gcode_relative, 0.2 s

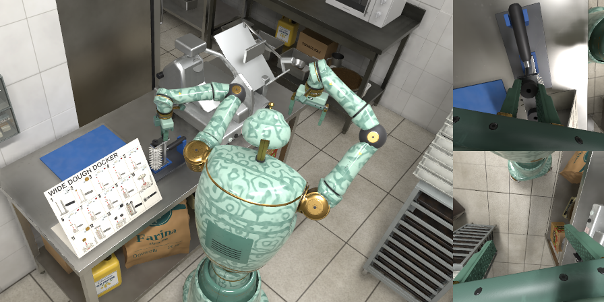R 338 -85 459, 0 0 -100, 0 100 0, 110. L 216 465 191, 0 0 -100, -69 -72 0, 24. Base. Camera -979 -215 1498, 67 22 -71, 40 -91 11

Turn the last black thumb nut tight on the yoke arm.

T2 G91 G1 X0.0 Y0.0 Z0.0 A0.0 B0.0 C-0.7 S13.5
